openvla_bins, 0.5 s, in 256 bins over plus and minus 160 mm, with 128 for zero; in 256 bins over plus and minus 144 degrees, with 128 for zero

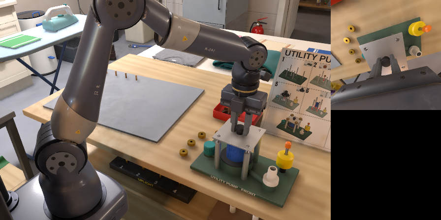R 210 53 854, 4 85 52, 82 27 -50, 25. Base. Camera 651, -4 -85 -53

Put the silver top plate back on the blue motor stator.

128 139 135 128 128 128 0 128 128 128
